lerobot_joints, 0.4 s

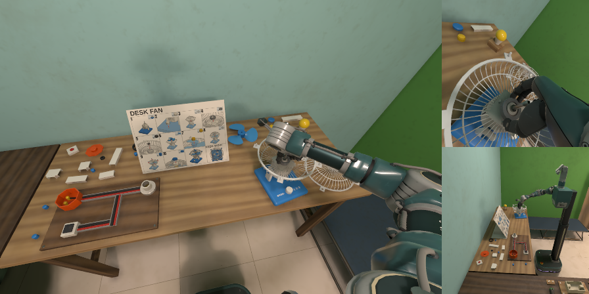R joints 48 60 -63 104 33 -97 110, 512 -355 153, 0 1 -100, 34 -94 0, 40, tips 17 19 125, 25 75 126, 6 74 125, -10 43 56, -22 42 51. Torso joints 809. Base. Camera 131 -21 727, 65 -12 -75, -19 -98 0
{"j1.pos": 47.5, "j2.pos": 59.6, "j3.pos": -63.0, "j4.pos": 103.9, "j5.pos": 33.0, "j6.pos": -97.3, "j7.pos": 110.2, "grip.pos": 42, "thumb_x.pos": 16.8, "thumb_y.pos": 19.4, "thumb_z.pos": 124.5, "index_x.pos": 24.6, "index_y.pos": 74.6, "index_z.pos": 126.0, "middle_x.pos": 5.8, "middle_y.pos": 74.5, "middle_z.pos": 125.5, "ring_x.pos": -10.2, "ring_y.pos": 42.6, "ring_z.pos": 56.3, "little_x.pos": -21.7, "little_y.pos": 41.6, "little_z.pos": 51.3, "t1.pos": 808.5, "forward.pos": 0.0, "left.pos": 0.0, "turn_left.pos": 0.0}

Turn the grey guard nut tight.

{"j1.pos": 47.4, "j2.pos": 60.4, "j3.pos": -63.3, "j4.pos": 104.6, "j5.pos": 32.9, "j6.pos": -95.7, "j7.pos": 108.4, "grip.pos": 44, "thumb_x.pos": 16.8, "thumb_y.pos": 18.4, "thumb_z.pos": 124.5, "index_x.pos": 24.6, "index_y.pos": 75.7, "index_z.pos": 126.0, "middle_x.pos": 5.8, "middle_y.pos": 75.6, "middle_z.pos": 125.6, "ring_x.pos": -10.4, "ring_y.pos": 42.1, "ring_z.pos": 56.6, "little_x.pos": -21.1, "little_y.pos": 40.8, "little_z.pos": 51.6, "t1.pos": 808.6, "forward.pos": 0.2, "left.pos": 0.2, "turn_left.pos": 0.0}
